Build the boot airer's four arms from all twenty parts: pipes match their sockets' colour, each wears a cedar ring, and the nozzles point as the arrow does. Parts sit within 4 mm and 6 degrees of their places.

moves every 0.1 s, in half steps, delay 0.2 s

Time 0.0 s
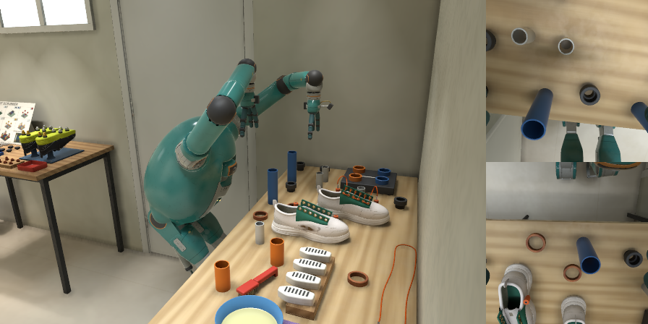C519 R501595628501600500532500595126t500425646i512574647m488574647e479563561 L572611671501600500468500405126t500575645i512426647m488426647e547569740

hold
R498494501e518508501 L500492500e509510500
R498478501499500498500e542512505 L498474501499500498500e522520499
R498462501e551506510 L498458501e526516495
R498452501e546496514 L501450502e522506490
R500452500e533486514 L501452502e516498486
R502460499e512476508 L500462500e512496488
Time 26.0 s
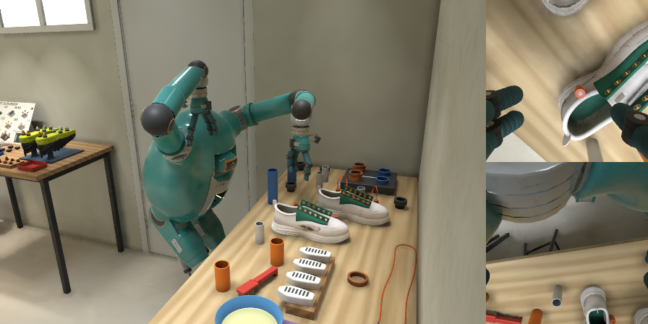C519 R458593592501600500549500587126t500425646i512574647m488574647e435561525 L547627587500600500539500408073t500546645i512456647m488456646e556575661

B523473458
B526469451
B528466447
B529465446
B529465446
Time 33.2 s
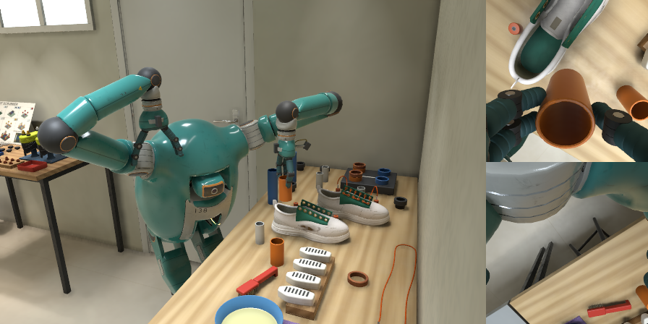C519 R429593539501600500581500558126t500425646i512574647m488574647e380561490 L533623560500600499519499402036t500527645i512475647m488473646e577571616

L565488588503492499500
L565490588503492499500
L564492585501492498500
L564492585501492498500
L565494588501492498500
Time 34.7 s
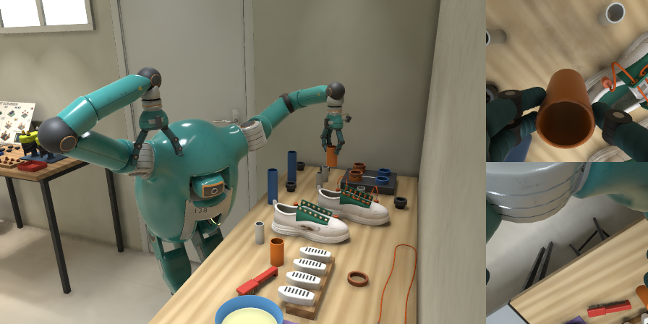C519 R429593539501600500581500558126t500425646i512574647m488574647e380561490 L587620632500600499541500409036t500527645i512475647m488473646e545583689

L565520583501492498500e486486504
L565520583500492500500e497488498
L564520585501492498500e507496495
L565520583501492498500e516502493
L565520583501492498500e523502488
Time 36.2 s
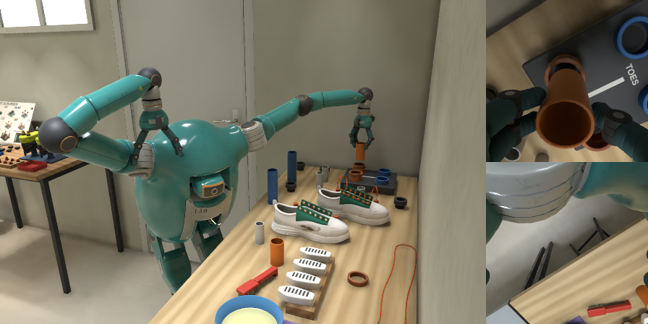C519 R429593539501600500581500558126t500425646i512574647m488574647e380561490 L633636692500600500558500418036t500527645i512475647m488473646e560583677

L501512503501500503500
L502526504500500504500
L502528501
L500524500
L500522500
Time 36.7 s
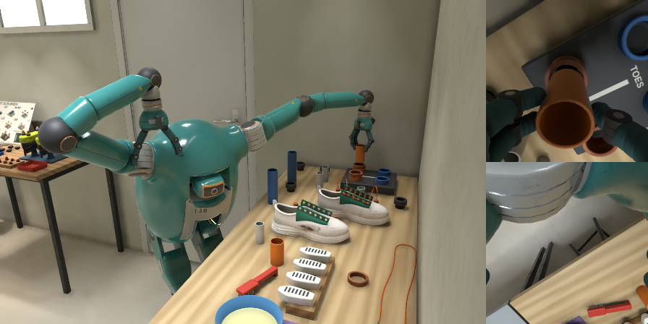C519 R429593539501600500581500558126t500425646i512574647m488574647e380561490 L633638693498600500558501418036t500527645i512475647m488473646e561584676

L500522500
L500522500
L500522500
L500524500
L500526500
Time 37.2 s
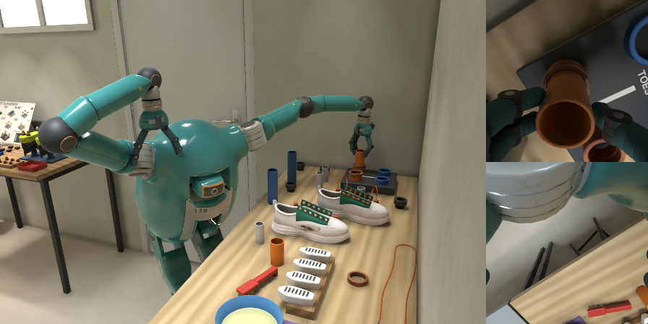C519 R429593539501600500581500558126t500425646i512574647m488574647e380561490 L633646693498600500558501418036t500527645i512475647m488473646e561585676

L500524500
L500520500e503512502
L500510500499500502500e503510499
hold
hold
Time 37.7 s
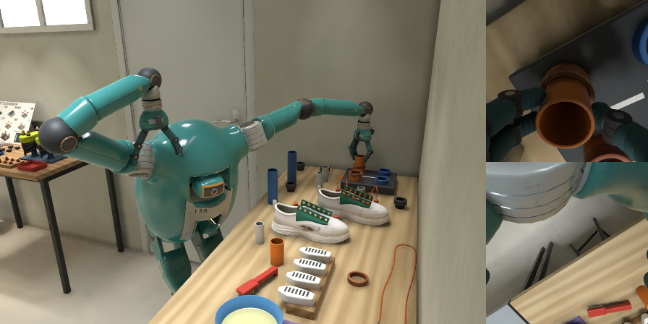C519 R429593539501600500581500558126t500425646i512574647m488574647e380562490 L633652693498600500558501418036t500527645i512475647m488473646e561587677

hold
L500500500500498500500t500491498i500508498m500509498
Lt500497499i500503499m500503499
Lt500501500i500499500m500499500
Lt500502500i500498500m500498500
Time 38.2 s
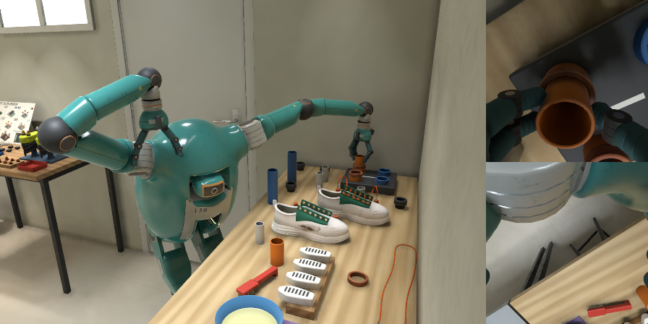C519 R429593539501600500581500558126t500425646i512574647m488574647e380561490 L633652693497600500558501419036t500527645i512475647m488473646e561588677

Lt500503500i500496500m500496500
L500498500500502500500t500504500i500496500m500496500
L500476500t500512500i500487500m500488500
L499448497t500515500i500484500m500486500
L496424486
L493412473
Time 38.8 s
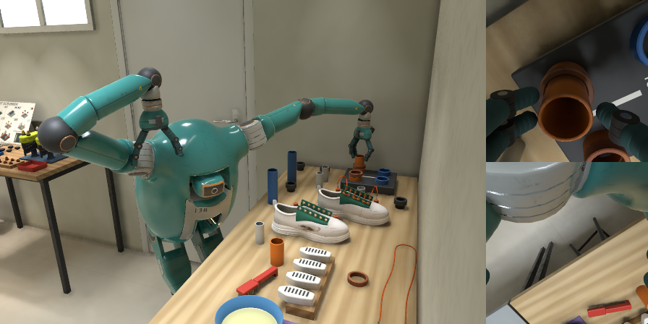C519 R429593539501600500581500558126t500425646i512574647m488574647e380561490 L633648693497600499558501418053t500536646i512466647m488465647e561587677

L486422448502502501500
L478440425502504501500
L474462409500506500500e475496520
L471480401498506499500e480504519
L473490397500506500500e491502508
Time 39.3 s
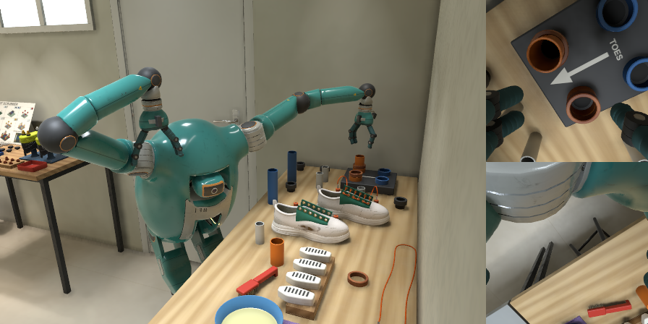C519 R429593539501600500581500558126t500425646i512574647m488574647e380561490 L629628679497600500556502417073t500545645i512456647m488456647e557581679

L473494397500506500500e499498502
L473494397499506502500e503498495
L472492399497506501500e510498490
L471494398497506501500e518502485
L472494399500506500500
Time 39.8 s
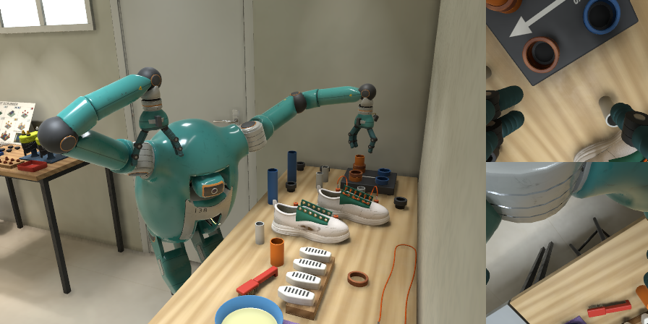C519 R429593539501600500581500558126t500425646i512574647m488574647e380561490 L622626654498600501552502414073t500545645i512456647m488456647e555581681

L472494399500506500500
L472494399499506502500
L473496397499506502500
L473500397500506500500
L472504399498506499500
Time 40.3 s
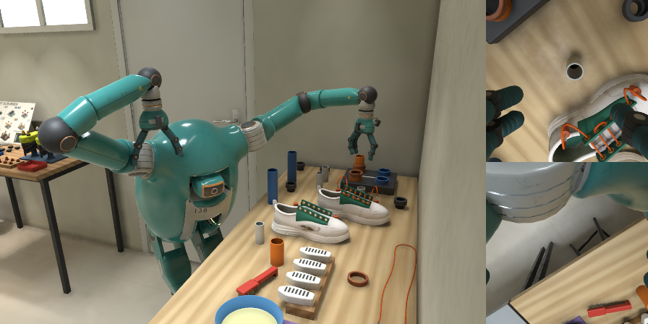C519 R429593539501600500581500558126t500425646i512574647m488574647e380561490 L614624623498600501546501411073t500546645i512456647m488456647e561580675

L472508399497506501500
L472512399499506502500
L472514399500506500500
L472514399498506499500
L474514400498506499500
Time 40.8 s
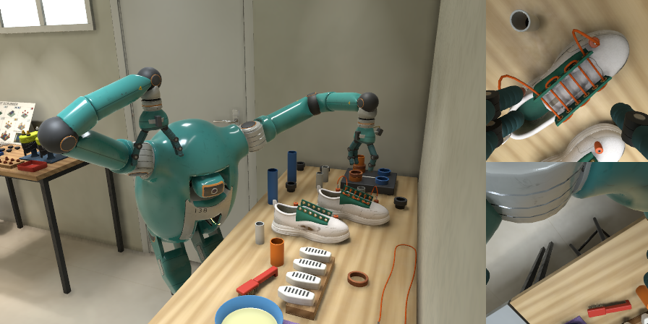C519 R429593539501600500581500558126t500425646i512574647m488574647e380561490 L607625597499600501542501409073t500546645i512456647m488456647e570579661

L474514400500506500500e527498424
L473516397500506500500
L473514397498506499500
L472516399
L473516402500504500500
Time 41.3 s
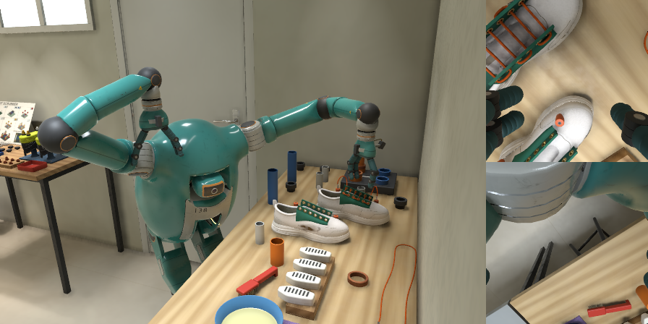C519 R429593539501600500581500558126t500425646i512574647m488574647e380561490 L598629566499600501536501407073t500546645i512456647m488456647e579579640

L472518399500506500500
L472520399498506499500e498504407
L473524402498506499500
L474530405498506499500
L475542407497506501500
